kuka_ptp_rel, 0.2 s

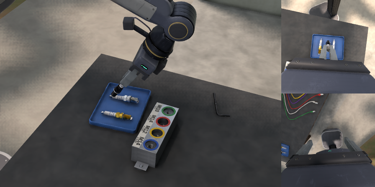R joints -34 39 13 68 -22 89 49, 441 57 279, 0 0 -100, 0 -100 0, 110. L joints 48 34 -22 67 0 95 -6, 244 582 104, -28 -46 -85, -85 52 0, 9. Torso joints 458. Camera 1050 360 751, -73 24 -64, 28 96 3

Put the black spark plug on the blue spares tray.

R: PTP_REL {A1 -0.02, A2 0.06, A3 -0.01, A4 -0.07, A5 -0.01, A6 0.03, A7 0.01}
L: PTP_REL {A1 -0.16, A2 -0.30, A3 -0.01, A4 4.23, A5 -0.07, A6 -3.90, A7 0.09}
L: GRIP(6.6)
